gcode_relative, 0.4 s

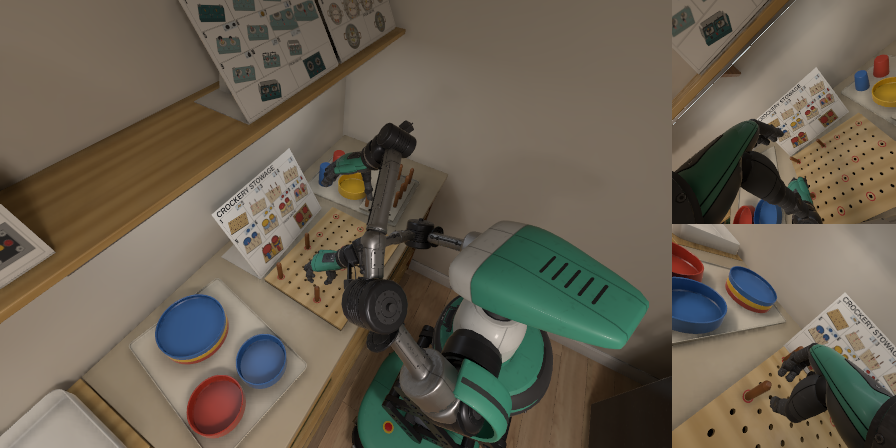R 497 68 1015, 9 2 -100, 93 36 9, 32, tips 15 25 125, 21 72 126, 3 72 126, -10 40 66, -21 39 60. L 485 -57 1326, 0 0 -100, -100 0 0, 96, tips 15 12 123, 21 -106 124, 4 -106 125, -13 -107 122, -28 -104 102. Base. Camera 190 495 1895, 34 -56 -75, -83 -55 4

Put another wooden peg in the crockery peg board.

T1 G91 G1 X15.8 Y-90.4 Z6.7 A0.4 B-0.5 C0.0 S36.1
T1 M100 (thumb) 0.0 1.1 -0.7
T1 M100 (index) 1.0 -3.5 -1.0
T1 M100 (middle) 3.1 -4.5 -1.0
